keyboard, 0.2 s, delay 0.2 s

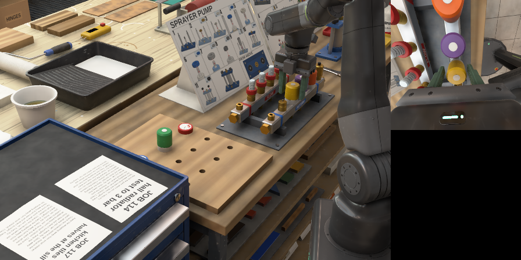R 290 747 1428, 0 100 0, 81 0 -58, 55. Base. Camera 846, 0 53 85, 100 0 0

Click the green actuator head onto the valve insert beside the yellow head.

> r13
